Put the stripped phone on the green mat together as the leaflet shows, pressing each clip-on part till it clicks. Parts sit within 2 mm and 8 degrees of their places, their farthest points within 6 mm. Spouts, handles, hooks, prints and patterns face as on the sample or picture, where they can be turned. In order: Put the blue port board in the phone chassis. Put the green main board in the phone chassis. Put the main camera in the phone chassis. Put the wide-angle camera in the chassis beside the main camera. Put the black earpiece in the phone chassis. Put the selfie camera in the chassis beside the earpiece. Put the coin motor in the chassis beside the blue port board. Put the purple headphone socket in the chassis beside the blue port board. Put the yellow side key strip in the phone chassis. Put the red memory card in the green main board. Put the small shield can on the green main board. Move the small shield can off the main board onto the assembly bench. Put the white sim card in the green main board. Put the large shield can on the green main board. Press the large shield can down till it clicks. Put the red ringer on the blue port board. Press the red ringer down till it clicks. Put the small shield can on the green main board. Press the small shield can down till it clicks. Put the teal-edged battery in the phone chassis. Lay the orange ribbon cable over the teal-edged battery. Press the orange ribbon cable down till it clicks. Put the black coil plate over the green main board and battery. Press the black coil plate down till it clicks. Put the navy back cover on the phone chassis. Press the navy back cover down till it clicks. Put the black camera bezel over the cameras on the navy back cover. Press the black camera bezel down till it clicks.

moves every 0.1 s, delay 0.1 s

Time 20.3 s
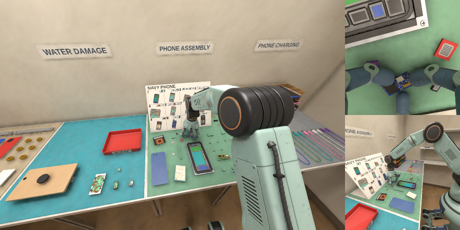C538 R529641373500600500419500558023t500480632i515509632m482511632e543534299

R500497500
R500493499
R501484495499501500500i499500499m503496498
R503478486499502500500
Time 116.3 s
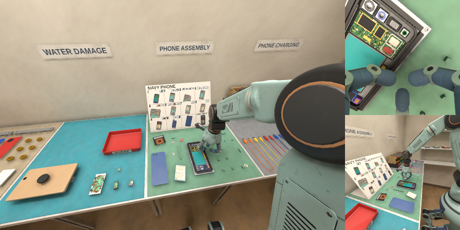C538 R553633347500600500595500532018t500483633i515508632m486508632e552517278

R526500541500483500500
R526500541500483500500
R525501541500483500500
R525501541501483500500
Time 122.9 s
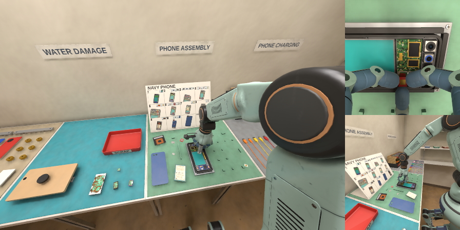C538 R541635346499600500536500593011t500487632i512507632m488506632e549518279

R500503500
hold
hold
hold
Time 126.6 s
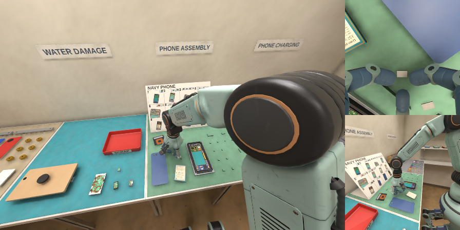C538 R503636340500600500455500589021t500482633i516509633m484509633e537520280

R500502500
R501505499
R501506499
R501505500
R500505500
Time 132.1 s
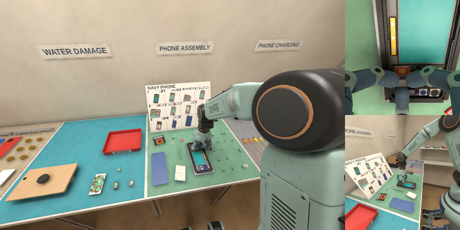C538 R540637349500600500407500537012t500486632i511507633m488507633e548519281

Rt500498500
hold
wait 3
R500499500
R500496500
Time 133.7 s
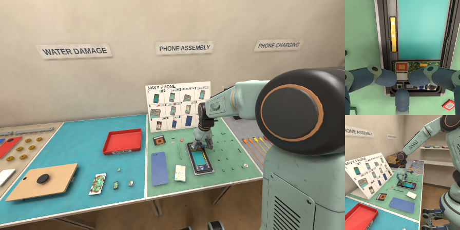C538 R540634349500600501409500541015t500484632i514508632m486508632e549519280

R495504500502517499500t500504497i494497496m506497496
R495505500501518500500t500499501i501501501m499501501
R496505500501516500500
R497505500501513500500
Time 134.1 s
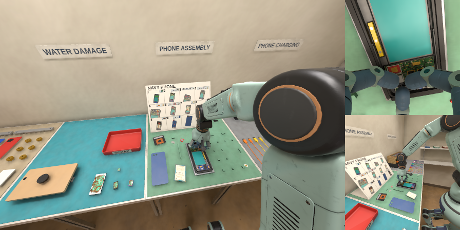C538 R538636349501600502420499560011t500486631i511507631m489507631e548519280

R498503500501507500500
hold
hold
hold
R500501500500500499500
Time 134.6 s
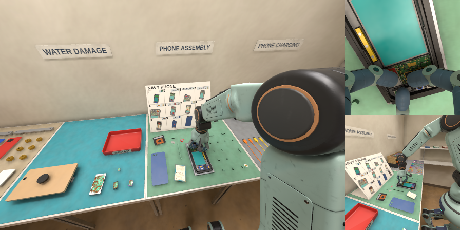C538 R538637349501600503426499567014t500485632i513508632m487508632e548519280

R499502500
R499502500
hold
R500501500
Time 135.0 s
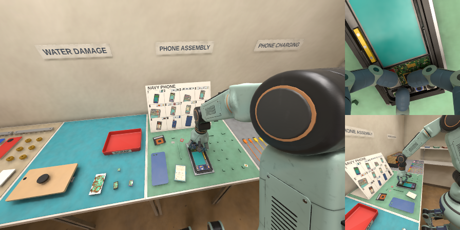C538 R537637349502600503426499567014t500485632i513508632m487508632e547519281

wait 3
R501500500
hold
hold
R500501500
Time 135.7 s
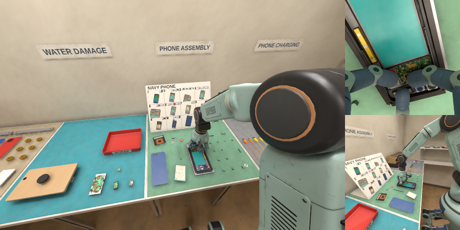C538 R538637349502600503426499567014t500485632i513508632m487508632e547519281

hold
hold
hold
Rt500504501i496498501m503498501
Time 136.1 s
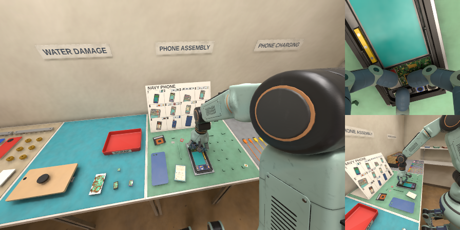C538 R538638349502600503426499567014t500485632i513508632m487508632e547519281

hold
Rt500504500i496497500m504498500
Rt500501499i498498498m502499499
R500500500t500502499i496498497m503498498
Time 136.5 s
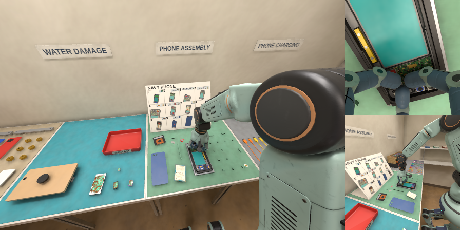C538 R538638349502600503426499567005t500490632i509505633m491505632e547519281

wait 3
Rt500500501i500500501m500500501
Rt500501500i499499500m502499500
Rm502499499
Rt500502499i498499499
Ri498499499m502499499
Rt500499501i501501501m499501501
hold
R500501500
hold
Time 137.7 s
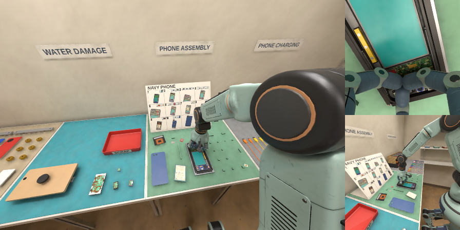C538 R538638349502600503426499567003t500491632i508505632m492505632e547519281

hold
R500493500
R500485500
R500481500
R500482500
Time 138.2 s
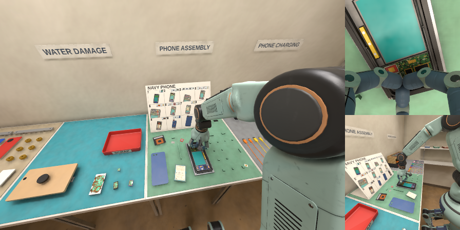C538 R538632349502600503426499567003t500490633i508505632m492505632e548518278

R500489500
hold
hold
hold
Rt500497503i503501503m497501503
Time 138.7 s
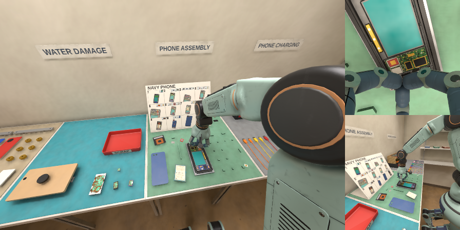C538 R538629349502600503426499567003t500490633i508505632m492505632e548517276

Rt500483511i512507509m488507509
Rt500456517i535520518m462522518
Rt500441512i549529514m454527515
Rt500448503i543525507m452528505
Ri528516498m471517497
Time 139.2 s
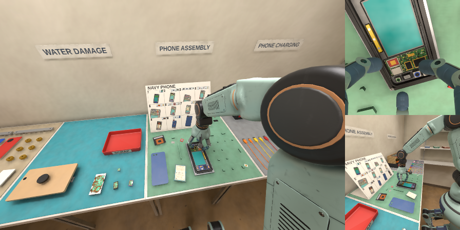C538 R538630349502600503426499567096t500440651i546527651m453527651e548517277

Rt500487497i515509496m483510495
Rt500494498i511506496m492504497
Rt500497499i507504498
Rt500500499
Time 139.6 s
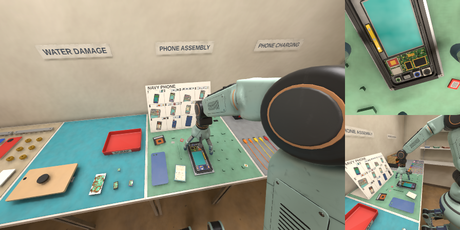C538 R538630349502600503426499567142t500420647i567539648m431540647e548517277

Rt500502500i498499500m502499500
Rt500514500i490494500m511494500
Ri490494500
R500501500500499500500t500510500i491495500m509495500
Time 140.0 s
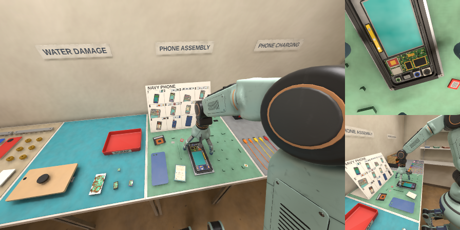C538 R538630349502600503426499567131t500427647i564537647m436537647e548517277

Rt500505499i491495499m509495499
R500500500500499500500t500504500i491495500m510495500
R500500500500499500500t500505500i491494500m510494500
R500501500499499500500t500506500i490494500m510494500
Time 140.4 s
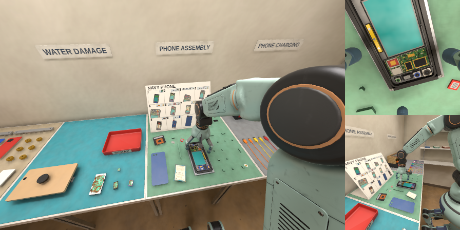C538 R538630349502600503425499566109t500435647i553531647m447531647e548517277

R500501500499498500500t500508500i490494500m510494500
R501501500t500508500i490494500m510494500
R501501500500498500500t500508500i490494500m510494500
R500501500500498501500t500508500i490494500m510494500
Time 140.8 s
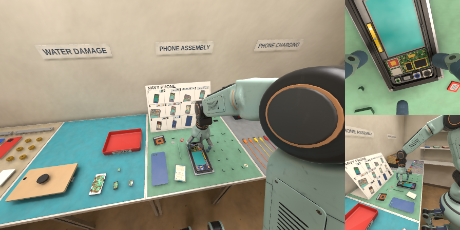C538 R538630349502600502423500564088t500443647i543525647m457525647e548517277

R500501500500498501500t500508500i489494500m511494500
R500501500500498500500t500510500i489494500m511494500
R500501500499498500500t500512500i489494500m511494500
R500501500499497500500t500512500i489494500m511494500
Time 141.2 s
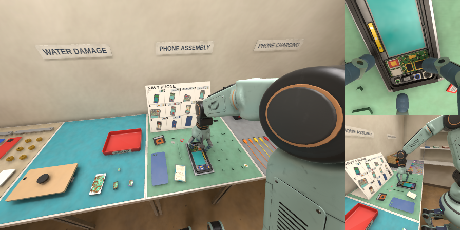C538 R538631349501600502421499562059t500455647i529517647m471517647e548517278

R501502500500497500500t500512500i489494500m511494500
R501502500500498500500t500512500i489494500m511494500
R500501499499498500500t500512500i490494500m510494500
R500501500499497500500t500513500i495497500m505497500
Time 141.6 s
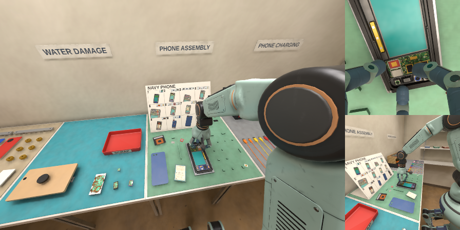C538 R538631349501600502419500559033t500469647i518511647m482511647e548518278

R500501500500497500500t500513499i496498499m504498499
R500501500500498501500t500503499i495497498m505497498
R500501500500498501500t500513493i480488487m520488487
R501502500500498500500t500503500i498499499m502499499
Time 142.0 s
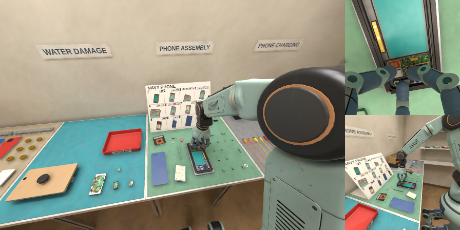C538 R538632349500600501417500555012t500482646i511506646m490506646e548518278

R501501500500498500500t500516493i483490488m517490488
R500501500499498500500t500526483i469484470m531484470
Rt500496502i505504503m495504503
R500501500500499500500t500495504i507506504m492506504
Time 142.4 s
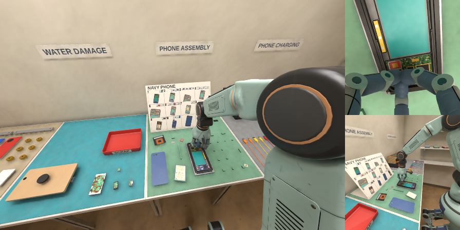C538 R538632349500600500415500553000t500491643i505501642m495501642e548518279

R500500500500498500500i507506504
R500500500
R500501500i502501501m498501501
R500501500500499501500
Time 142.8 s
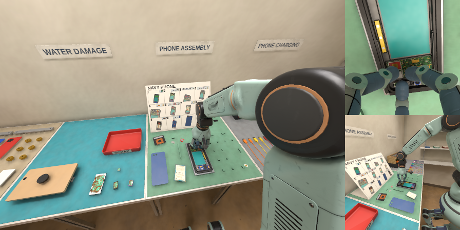C538 R538632349500600500414500551012t500486647i512506646m488506646e548518279

hold
Ri499500500m501500500
hold
hold
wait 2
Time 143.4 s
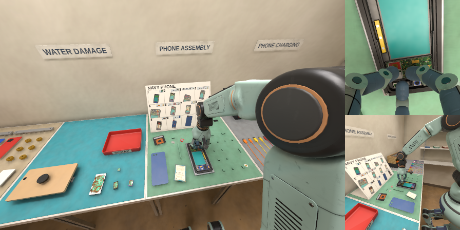C538 R538633349499600500414499550011t500486647i511507647m488507647e548518279

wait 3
R500501500500500499500
R500503500
R500503500
R500502499
hold
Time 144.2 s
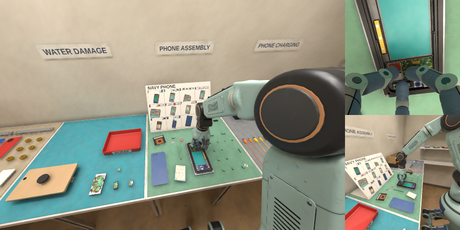C538 R538634349500600500414500550011t500486647i511507647m488507647e548518280

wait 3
R500501500
Rt500501500
hold
hold
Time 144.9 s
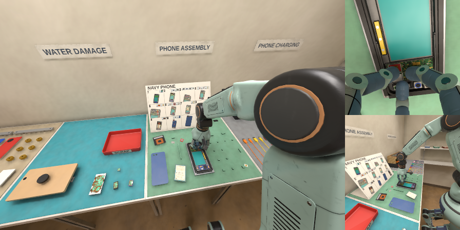C538 R538634348500600500414500550010t500487647i511507647m488507647e548518280

Rt500505500i496498500m504498500
hold
Rt500505500i495497500m501500500
Rt500505500i495497500
Rt500501500i497498500m502499499
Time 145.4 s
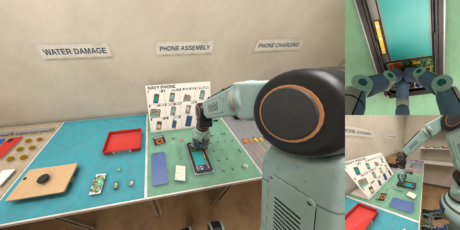C538 R538634348500600500414500550004t500492647i508504647m489506647e548518280

Rt500503498i496497497m506496497
Rt500503497i496497496m507496497
hold
hold
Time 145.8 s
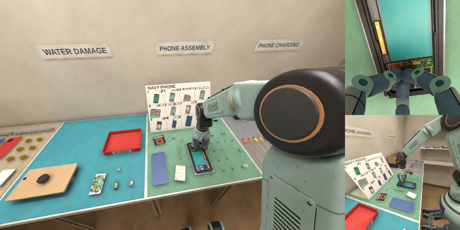C538 R538634348500600500414500550001t500492647i506504646m491506647e548518280

hold
R500500500
R500498500
R500496500
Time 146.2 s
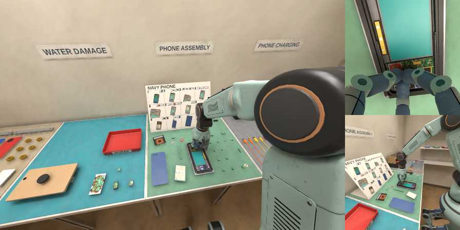C538 R538633348500600500414500550001t500492646i506504646m491506647e548518279

R500495500
R500496500
hold
hold
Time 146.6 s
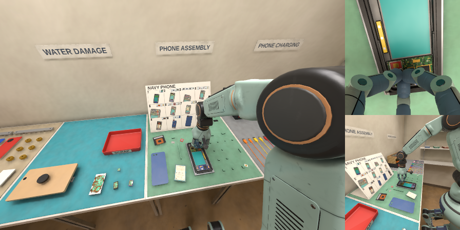C538 R538632348500600500414500550001t500492646i506504646m492506646e548518279

hold
R500498506500503500500
R499496512500508500500
R499497519500513500500
R499498524500516500500
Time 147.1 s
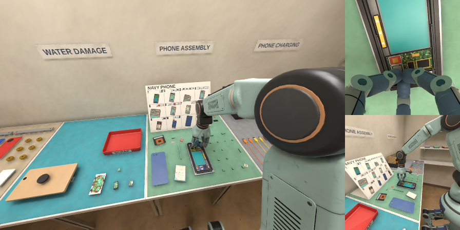C538 R538631352500600500418500557001t500492646i506504646m492506646e548520282

R498500526500518500500
R498501527500518500500
R498502527500518500500
R498504525501517501500
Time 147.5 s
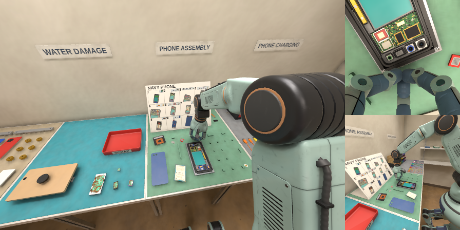C538 R537631363500600499436501577001t500492646i506504646m492506646e547525290

R499509519501513501500
R499512512500508500500
R499508505
R500503501501501500500
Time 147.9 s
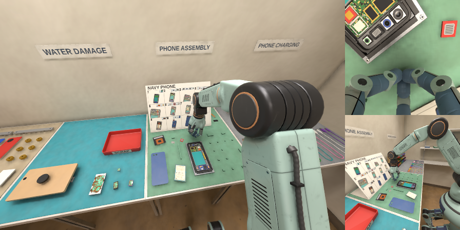C538 R537635370500600499450500587001t500492646i506504646m493506646e547530295

hold
hold
hold
hold
R500501500
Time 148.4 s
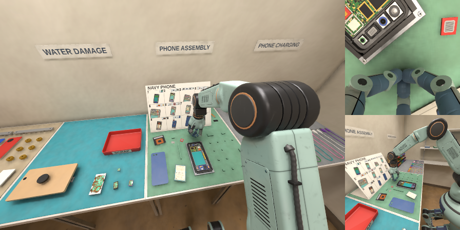C538 R537635370499600500450500587001t500492646i506504646m493506646e547529295

R500503500
R500504500
R500504500
R500503500
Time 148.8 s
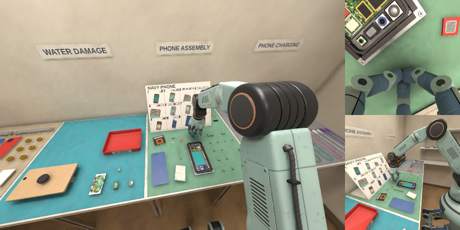C538 R537636370499600500450500587001t500492646i506504646m493506646e547530296

hold
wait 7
Rt500503499i497498499m503497498
Rt500499500i501501500m499498499
Rt500495500i505503500m496501500
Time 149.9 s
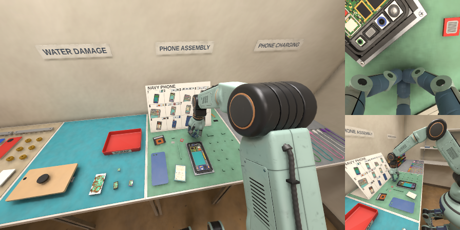C538 R537637370499600500450500587001t500492646i506504646m493506646e547530296

Rt500493500i506504500m494502500
hold
hold
hold
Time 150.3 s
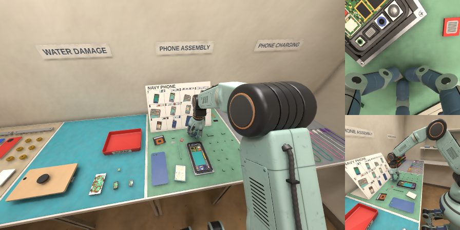C538 R537637370499600500450500587013t500485646i512507646m488508646e547530296

hold
R499493500
R499486500
R500483500
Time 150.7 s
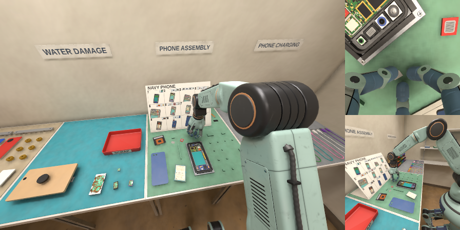C538 R537634370499600500450499587015t500485646i513508646m487508646e547529295

R501485500
R500490500
hold
hold
